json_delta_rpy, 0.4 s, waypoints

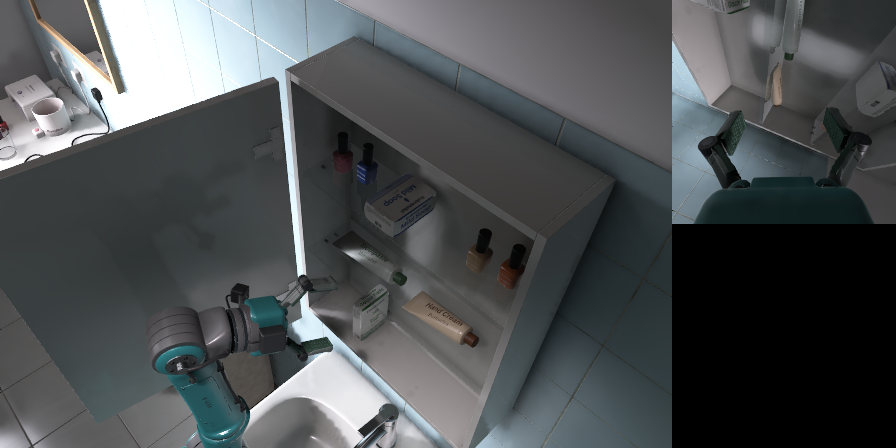R 936 -153 1455, 90 -35 -24, 34 24 91, 96. Camera 607 -542 2203, 45 51 -73, 74 -67 -1

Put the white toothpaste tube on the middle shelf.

{"arm": {"position": {"x": -11.3, "y": -0.7, "z": 0.0}, "rotation": {"roll": -0.8, "pitch": -2.0, "yaw": 0.0}}}
